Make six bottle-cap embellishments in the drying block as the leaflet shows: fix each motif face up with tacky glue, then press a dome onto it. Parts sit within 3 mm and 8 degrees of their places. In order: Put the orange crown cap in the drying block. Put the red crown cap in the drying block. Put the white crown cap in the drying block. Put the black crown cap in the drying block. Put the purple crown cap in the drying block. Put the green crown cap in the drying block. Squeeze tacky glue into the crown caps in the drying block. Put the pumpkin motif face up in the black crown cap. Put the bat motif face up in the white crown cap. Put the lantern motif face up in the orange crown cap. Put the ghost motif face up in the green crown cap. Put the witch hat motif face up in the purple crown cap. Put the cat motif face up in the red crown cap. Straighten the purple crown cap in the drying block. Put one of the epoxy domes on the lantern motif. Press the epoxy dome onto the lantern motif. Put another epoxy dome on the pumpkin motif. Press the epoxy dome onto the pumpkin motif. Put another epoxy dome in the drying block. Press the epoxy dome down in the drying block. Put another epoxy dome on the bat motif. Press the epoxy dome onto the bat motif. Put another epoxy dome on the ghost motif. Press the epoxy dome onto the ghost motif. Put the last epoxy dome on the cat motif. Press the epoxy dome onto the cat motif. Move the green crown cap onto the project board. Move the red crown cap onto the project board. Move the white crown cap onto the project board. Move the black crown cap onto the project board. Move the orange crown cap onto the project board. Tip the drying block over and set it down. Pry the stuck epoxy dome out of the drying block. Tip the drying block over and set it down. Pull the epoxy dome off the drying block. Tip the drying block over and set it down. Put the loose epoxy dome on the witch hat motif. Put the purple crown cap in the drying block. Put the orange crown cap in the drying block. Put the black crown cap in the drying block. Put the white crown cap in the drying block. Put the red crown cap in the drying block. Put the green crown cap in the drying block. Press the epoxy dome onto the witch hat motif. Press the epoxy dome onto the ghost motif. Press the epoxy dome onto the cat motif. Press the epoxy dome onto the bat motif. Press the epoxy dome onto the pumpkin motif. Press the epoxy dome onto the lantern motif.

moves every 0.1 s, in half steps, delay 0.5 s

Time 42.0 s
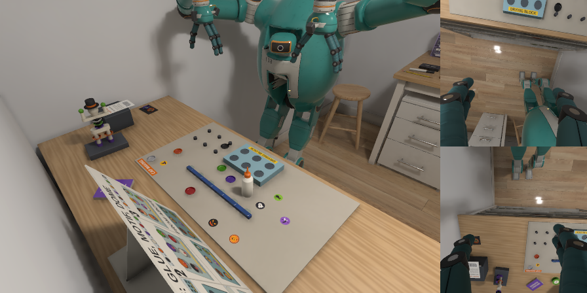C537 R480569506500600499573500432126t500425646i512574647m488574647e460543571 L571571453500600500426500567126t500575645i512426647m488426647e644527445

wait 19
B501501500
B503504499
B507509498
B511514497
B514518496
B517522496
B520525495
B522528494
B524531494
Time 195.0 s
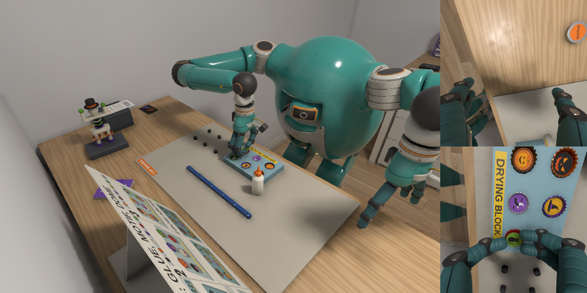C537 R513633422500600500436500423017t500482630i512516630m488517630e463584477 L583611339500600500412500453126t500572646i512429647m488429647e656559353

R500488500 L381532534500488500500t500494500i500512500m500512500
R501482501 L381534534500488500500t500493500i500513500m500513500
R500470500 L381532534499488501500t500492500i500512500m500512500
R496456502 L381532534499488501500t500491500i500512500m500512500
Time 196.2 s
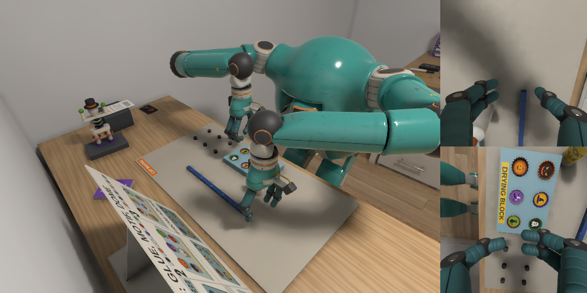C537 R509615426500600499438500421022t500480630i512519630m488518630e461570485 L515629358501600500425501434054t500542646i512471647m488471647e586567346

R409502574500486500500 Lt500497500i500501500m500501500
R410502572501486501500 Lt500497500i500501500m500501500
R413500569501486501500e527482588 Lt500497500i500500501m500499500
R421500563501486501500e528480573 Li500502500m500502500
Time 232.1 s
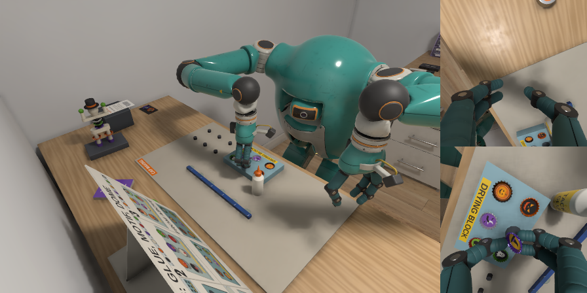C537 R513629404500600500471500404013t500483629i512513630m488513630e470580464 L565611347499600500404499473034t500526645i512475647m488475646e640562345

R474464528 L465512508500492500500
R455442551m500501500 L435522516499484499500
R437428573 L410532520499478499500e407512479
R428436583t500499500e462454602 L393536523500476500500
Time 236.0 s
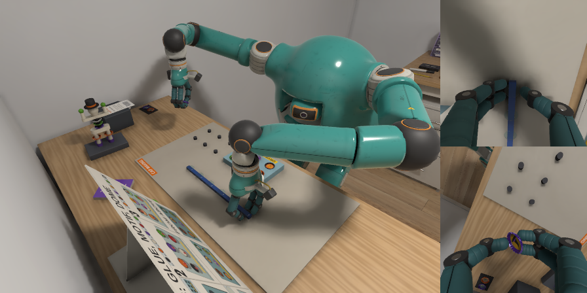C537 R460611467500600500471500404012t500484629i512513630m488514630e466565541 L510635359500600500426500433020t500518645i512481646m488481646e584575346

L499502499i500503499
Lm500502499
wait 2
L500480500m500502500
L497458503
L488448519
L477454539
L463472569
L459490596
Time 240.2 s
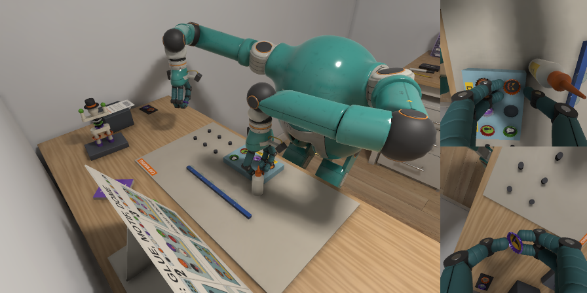C537 R460611467500600500471500404012t500484629i512513630m488514630e466565541 L521629393500600500426500433033t500525645i512476646m488475646e581571347

L504490504503498497500
L515486511507498490500
L522490518511500485500
L522498521515500484500
L518506516512500487500
L507514507
L501516501
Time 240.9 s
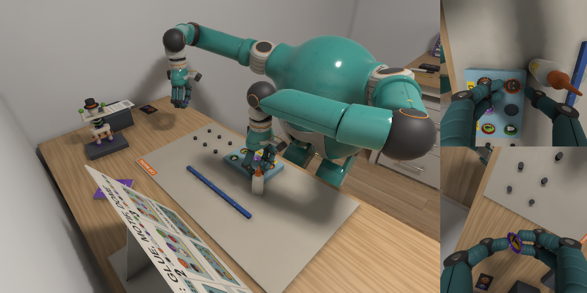C537 R460611467500600500471500404012t500484629i512513630m488514630e466565541 L522628394501600501426501433034t500526645i512476646m488475646e581571347

L500516500
L500514500t500500501i500499501
hold
Lt500502502
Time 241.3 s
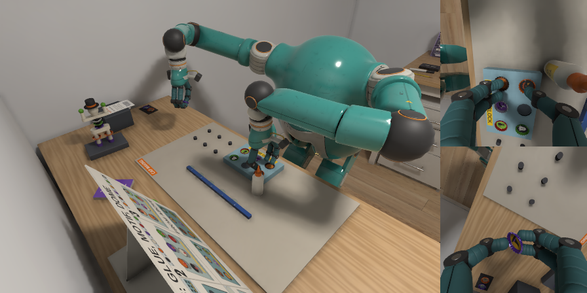C537 R460611467500600500471500404012t500484629i512513630m488514630e466565541 L526627398511599510427515433034t500526645i512476646m488475646e580572348

Lt500503502
Lt500504502
hold
Lt500505502
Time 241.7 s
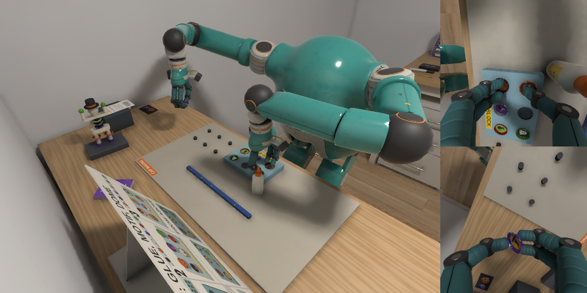C537 R460611467500600500471500404012t500484629i512513630m488514630e466565541 L526629398511599510427515433032t500524644i512475647m488475646e580573347

hold
Lt500506503
L504508501
L504500501
L501492501t500506502
L499484499
L499482499t500500499
L500486500t500497498
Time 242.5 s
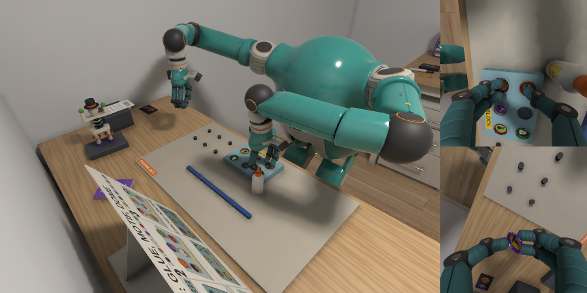C537 R460611467500600500471500404012t500484629i512513630m488514630e466565541 L526629398511599509427514433033t500525645i512475647m488475646e580573347

L489490500t500496498
L467492500499500501500
L435494496496500504500
L402498490493500507500
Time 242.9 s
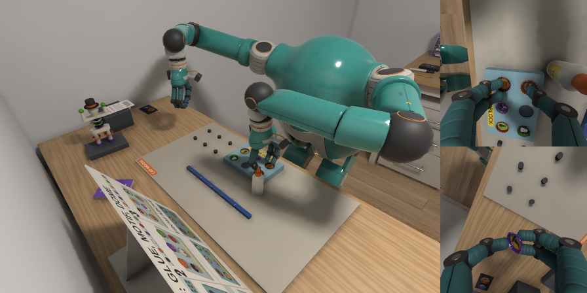C537 R460611467500600500471500404012t500484629i512513630m488514630e466565541 L527626398512599510427515434038t500530647i512475647m488475646e580571348

L397504472493500507500
L416510446492500509500
L446516417492500512500e500500500
L480524393492500512500
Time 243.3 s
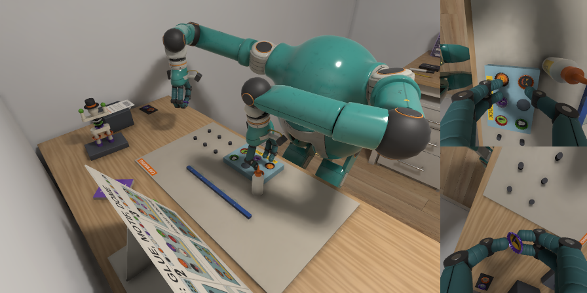C537 R460610467500600500471500404012t500484629i512513630m488514630e466565541 L522624398511599510427515433035t500527645i512475647m488475646e575571350

L501526394492500509500
L509522420495500506500
L507512454
hold
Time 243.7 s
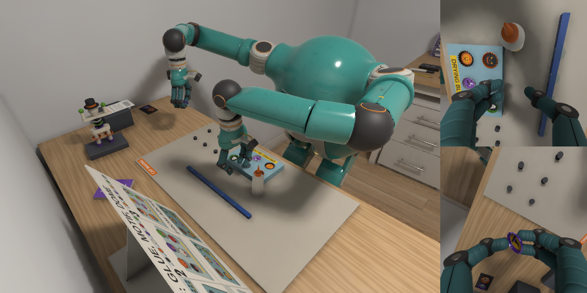C537 R459611467500600500471500404012t500484629i512513630m488514630e466565541 L502625389506600505426507433035t500526645i512475647m488475646e568571355

hold
L500500500
hold
L499508499
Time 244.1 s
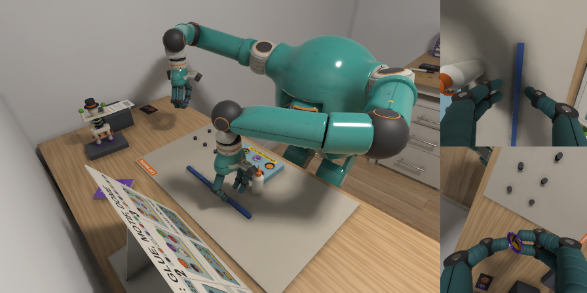C537 R460611467500600500471500404012t500484629i512513630m488514630e466565541 L502630369501600500426501433035t500526645i512475647m488475646e574573351

L499520499
L499526499500502500500
L499518499
L499508499
L500504500
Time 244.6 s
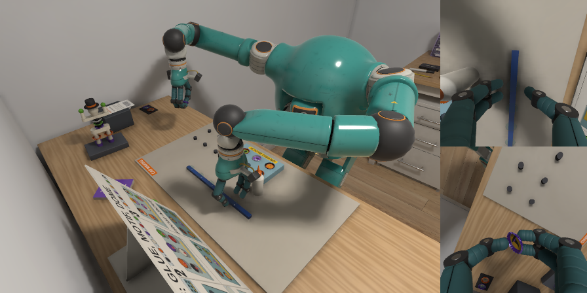C537 R460611467500600500471500404012t500484629i512513630m488514630e466565541 L502630368500600500426500433035t500526645i512475647m488475646e575574350

hold
hold
Lt500496500i500505500m500504500
L500502500t500489500i500511500m500511500
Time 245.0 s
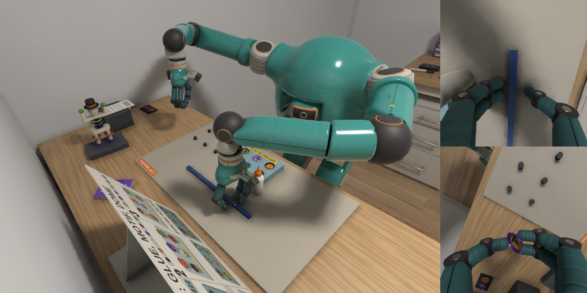C537 R460611467500600500471500404012t500484629i512513630m488514630e466565541 L502635368500600500426500433035t500526645i512474647m488475646e574575350

Lt500497499i500503499m500502499
Lt500496499i500506499m500503499
Lt500496499i500506499m500503499
Li500506499
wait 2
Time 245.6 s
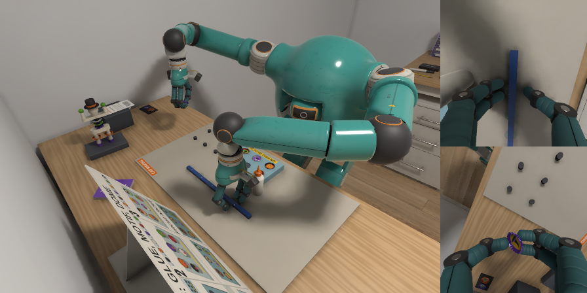C537 R460611467500600500471500404012t500484629i512513630m488514630e466565541 L502635368501600500426500433024t500520645i512478647m488481647e574576350

hold
hold
L500482500
L501462501
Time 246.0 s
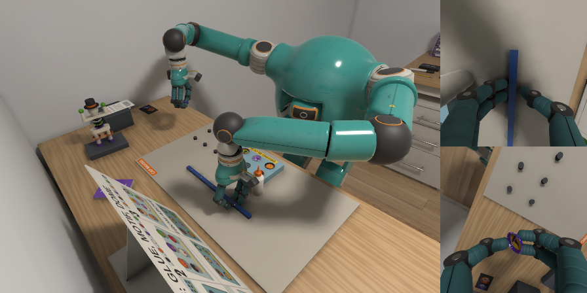C537 R460611467500600500471500404012t500484629i512513630m488514630e466565541 L502635368500600500426500433019t500518645i512482646m488482646e574576350

L503438517
L511424538
L528432567
L541452591
L558484596
L574512588
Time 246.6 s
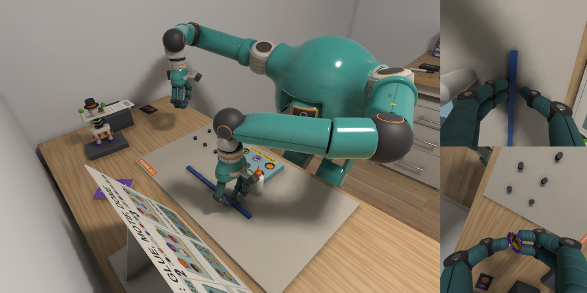C537 R460611467500600500471500404012t500484629i512513630m488514630e466565541 L502629369500600500426500433018t500518645i512483646m488483646e575572351

L587534576e528500485
L591544561
L574538541
L549526524
